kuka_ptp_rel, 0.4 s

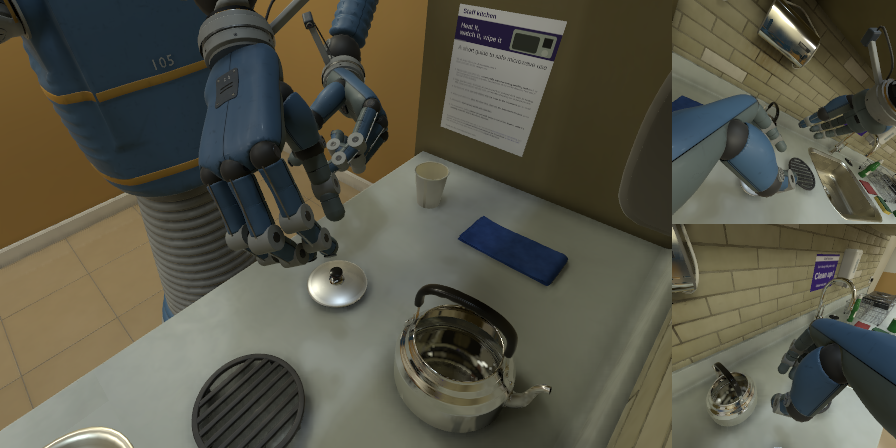R joints 127 12 44 92 -102 -64 148, 847 -130 253, 40 21 -89, 52 -85 4, 45, tips 27 40 197, 37 110 200, 7 111 199, -22 111 194. L joints 117 33 35 119 -35 38 40, 684 1 216, 13 -92 -37, -99 -13 -3, 26, tips 26 -39 198, 27 -110 200, 11 -70 120, -18 -64 107. Torso joints 339. Camera 1126 -358 563, -56 50 -66, 70 71 -6

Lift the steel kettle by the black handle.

R: PTP_REL {A1 -5.29, A2 -6.51, A3 0.49, A4 -12.07, A5 3.94, A6 -3.02, A7 6.54}
R: GRIP(46.1)
R: SET_middle({middle_x 0.0, middle_y -0.2, middle_z 1.0})
L: PTP_REL {A1 -1.55, A2 -10.40, A3 0.28, A4 0.48, A5 22.51, A6 15.02, A7 -4.25}
L: GRIP(25.3)
